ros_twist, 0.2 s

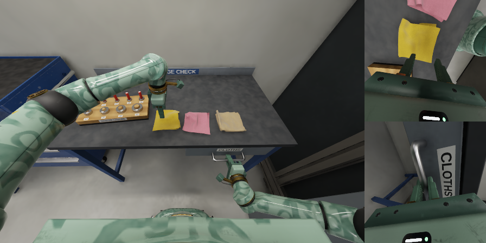R 394 -243 715, 91 0 -41, 41 0 91, 14. L 536 90 929, 0 0 -100, -100 1 0, 49. Base. Head 0 52. Camera 151 0 1343, 62 0 -79, 0 -100 0

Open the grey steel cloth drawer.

right_twist: {linear: {x: -0.015, y: 0.000, z: 0.000}, angular: {x: 0.00, y: 0.00, z: 0.00}}
right_gripper: {position: 0.000}
left_twist: {linear: {x: 0.000, y: 0.000, z: 0.000}, angular: {x: 0.00, y: 0.00, z: 0.00}}
left_gripper: {position: 0.049}
cmd_vel: {linear: {x: 0.000, y: 0.000}, angular: {z: 0.00}}
head: {pan: 0.00, tilt: 0.00}
